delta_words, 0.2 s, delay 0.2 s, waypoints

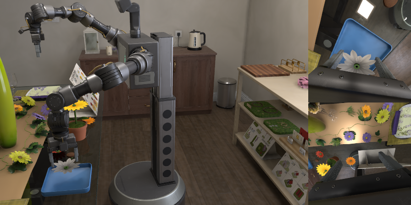R -709 399 1852, 0 100 0, -28 0 96, 110. L -407 741 1172, 0 100 0, 90 0 43, 92. Base. Camera 833, 0 37 93, 100 1 0

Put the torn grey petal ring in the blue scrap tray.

R right 0 L right 1 down 45 away 2 tipaway 0 close 14 B500500500
